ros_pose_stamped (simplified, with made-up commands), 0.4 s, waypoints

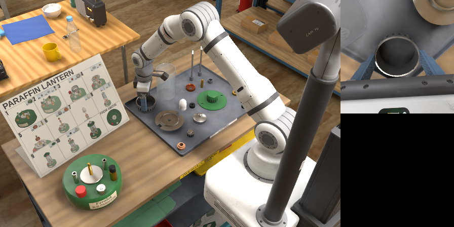R 647 79 38, -1 0 -100, -71 71 1, 85. Base. Camera -321 721 1074, 56 -45 -69, -63 -78 0
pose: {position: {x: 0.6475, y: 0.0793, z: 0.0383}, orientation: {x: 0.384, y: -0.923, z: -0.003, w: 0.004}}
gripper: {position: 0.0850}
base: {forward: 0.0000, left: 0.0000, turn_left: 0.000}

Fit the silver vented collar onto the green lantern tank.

pose: {position: {x: 0.6454, y: 0.0827, z: 0.0579}, orientation: {x: 0.384, y: -0.923, z: -0.003, w: 0.004}}
gripper: {position: 0.0752}
base: {forward: 0.0001, left: 0.0000, turn_left: 0.000}
